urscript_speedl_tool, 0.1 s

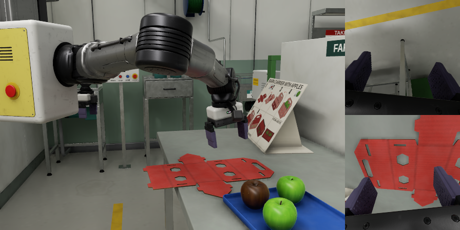R 162 231 865, 14 99 7, -93 15 -33, 94. L -426 256 1469, 1 100 0, 23 0 97, 94. Base. Camera 1209, 0 18 98, 100 2 0

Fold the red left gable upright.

speedl(in_tool([0.030, 0.054, -0.004, -0.29, 0.06, 0.33]), a=5) # right
rq_move(0) # right
speedl(in_tool([0.000, 0.000, 0.000, 0.00, 0.00, 0.00]), a=5) # left
rq_move(0) # left
set_base([0.000, 0.000, 0.00])
